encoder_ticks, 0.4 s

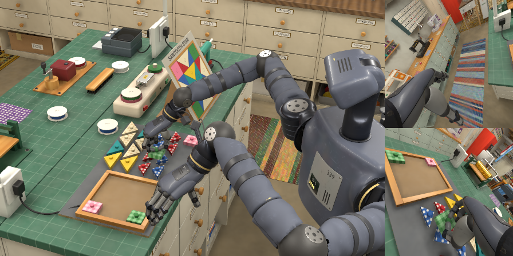R joints 76 104 -91 104 85 -38 8, 413 -564 927, 0 1 -100, 100 -9 0, 2, tips 18 34 106, 19 57 108, 7 44 64, -10 41 57, -21 40 52. L joints 106 17 -78 97 70 -98 76, 536 -8 1171, 0 0 -100, -100 0 0, 96, tips 15 12 123, 21 -106 124, 4 -106 125, -13 -107 122, -28 -104 102. Torso joints 692. Camera 851 926 2064, -30 -78 -56, -94 35 1
2907,3235,1008,3235,3012,1621,2144,2,18,34,106,19,57,108,7,44,64,-10,41,57,-21,40,52,3250,2241,1163,3146,2847,937,2913,96,15,12,123,21,-106,124,4,-106,125,-13,-107,122,-28,-104,102,692

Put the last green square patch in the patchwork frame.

2900,3012,1068,3090,2914,1554,2275,0,19,41,102,21,48,103,7,45,62,-10,43,56,-21,41,51,3250,2241,1164,3146,2847,937,2913,96,15,12,123,21,-106,124,4,-106,125,-13,-107,122,-28,-104,102,692
